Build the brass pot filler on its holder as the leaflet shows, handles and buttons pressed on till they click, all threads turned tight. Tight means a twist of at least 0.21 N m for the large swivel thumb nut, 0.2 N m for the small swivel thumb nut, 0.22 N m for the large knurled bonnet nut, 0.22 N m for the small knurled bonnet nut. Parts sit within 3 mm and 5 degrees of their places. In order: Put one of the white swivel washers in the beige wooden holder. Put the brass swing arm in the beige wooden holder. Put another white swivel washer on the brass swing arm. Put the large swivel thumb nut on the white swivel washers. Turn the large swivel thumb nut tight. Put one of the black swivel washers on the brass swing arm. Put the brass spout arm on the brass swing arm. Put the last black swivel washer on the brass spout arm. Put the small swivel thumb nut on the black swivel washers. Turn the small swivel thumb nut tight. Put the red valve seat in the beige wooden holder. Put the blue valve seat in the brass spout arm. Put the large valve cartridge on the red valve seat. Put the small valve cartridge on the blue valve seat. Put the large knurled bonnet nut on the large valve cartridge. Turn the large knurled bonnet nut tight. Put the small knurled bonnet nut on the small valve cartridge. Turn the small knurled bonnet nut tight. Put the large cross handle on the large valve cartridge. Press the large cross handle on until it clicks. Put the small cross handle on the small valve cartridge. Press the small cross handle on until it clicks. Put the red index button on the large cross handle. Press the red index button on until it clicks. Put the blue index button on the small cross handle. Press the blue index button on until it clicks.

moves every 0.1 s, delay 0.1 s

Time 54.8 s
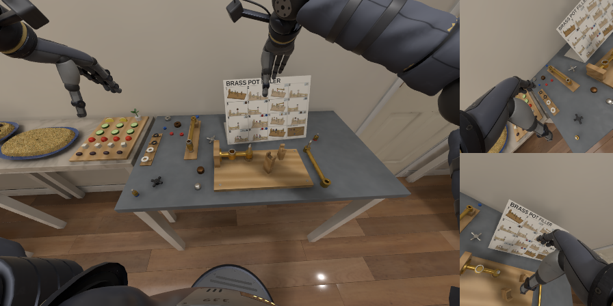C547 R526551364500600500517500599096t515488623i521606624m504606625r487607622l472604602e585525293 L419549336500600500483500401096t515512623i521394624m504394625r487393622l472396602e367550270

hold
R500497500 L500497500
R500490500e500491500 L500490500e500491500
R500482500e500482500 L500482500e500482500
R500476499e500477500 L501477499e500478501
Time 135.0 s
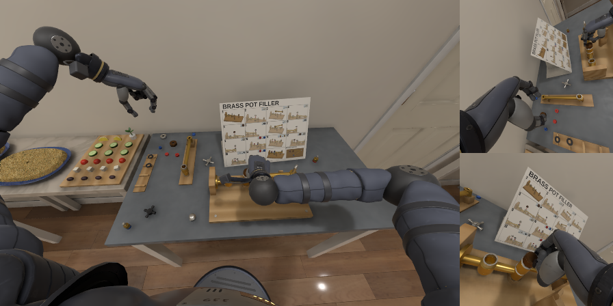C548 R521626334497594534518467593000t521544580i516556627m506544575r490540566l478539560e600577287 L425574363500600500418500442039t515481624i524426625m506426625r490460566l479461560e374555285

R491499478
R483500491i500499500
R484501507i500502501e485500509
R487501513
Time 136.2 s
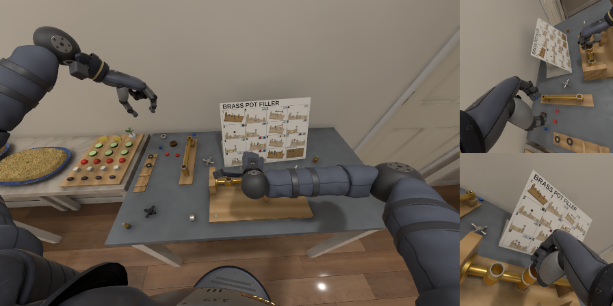C548 R516626339497594534517467593000t521544580i517549625m506544575r490540566l478539560e594577291 L425574363500600500418500442039t515481624i524426625m506426625r490460566l479461560e374555285

R510501489i500500501
R511501487i501495499
R515501482
R506501478i501491498
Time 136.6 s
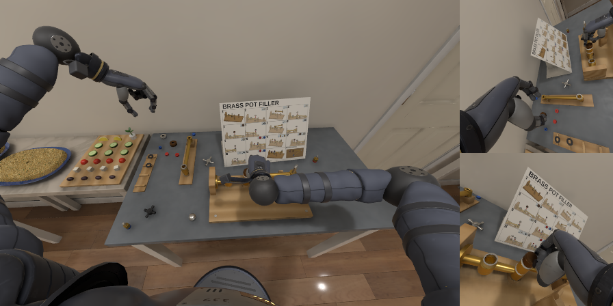C548 R521626334497594534518467593000t521544580i516557627m506544575r490540566l478539560e600578287 L425574363500600500418500442039t515481624i524426625m506426625r490460566l479461560e374555285

R491500479i501492498e492504504
R483500492
R484500507
R487500513
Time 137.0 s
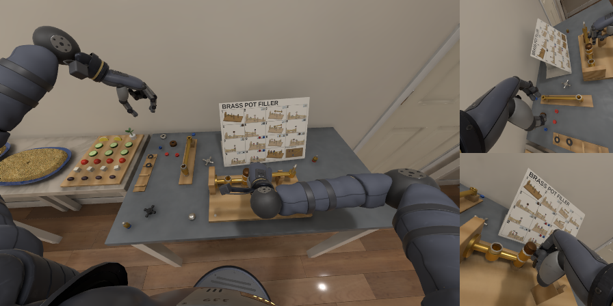C547 R518626329497594534517467593000t521544580i517547624m506544575r490540566l478539560e595579290 L425573363500600500418500442039t515481624i524426625m506426625r490460566l479461560e374555285

R490499512
R490500514i499504501
R487500520i498509503
R496500524i498510504e495495504
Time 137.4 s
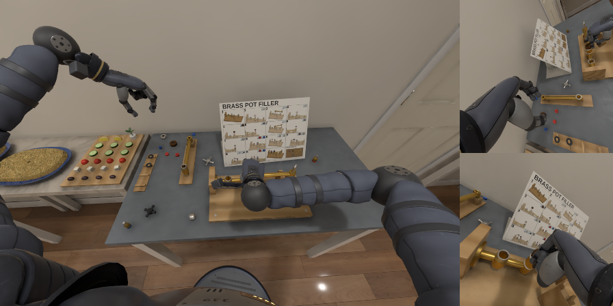C547 R512626334497594534517467593000t521543580i518542622m506544575r490540566l478539560e589580293 L425573363500600500418500442039t515481624i524426625m506426625r490460566l479461560e374555286

R510500521e508491499
R517500506i500502501
R516499490i500499500
R512500485i500498499
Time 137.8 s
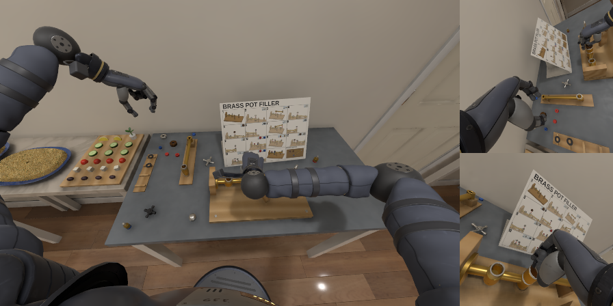C548 R516626339497594534517467593000t521544580i517550625m506544575r490540566l478539560e594578291 L425574363500600500418500442039t515481624i524426625m506426625r490460566l479461560e374555285

R510501489i500496499
R511501487i501490497
R514500482i502488497
R511500484
